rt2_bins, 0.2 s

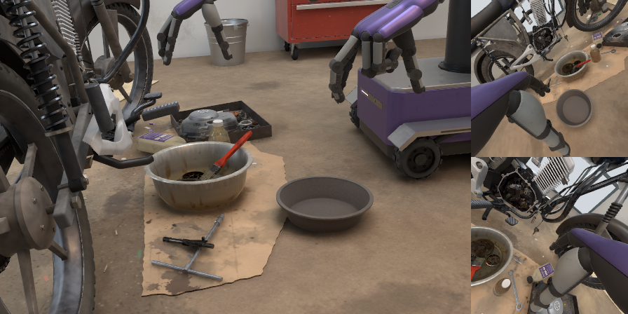R 913 -64 372, 0 0 -100, 100 0 0, 168, tips 26 -18 216, 37 182 218, 7 183 219, -22 184 213, -49 181 180. L 483 451 357, 0 0 -100, -100 0 0, 168, tips 26 19 216, 41 -182 218, 11 -183 219, -17 -70 117, -37 -67 109. Camera 928 1676 701, -6 -93 -37, -99 9 -6

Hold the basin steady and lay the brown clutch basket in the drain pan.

0 127 129 126 128 127 130 23 128 137 129 128 117 129 128 119 128 128 119 128 128 121 132 134 126 126 130 129 125 25 128 117 129 128 139 128 128 137 128 128 128 128 128 128 127
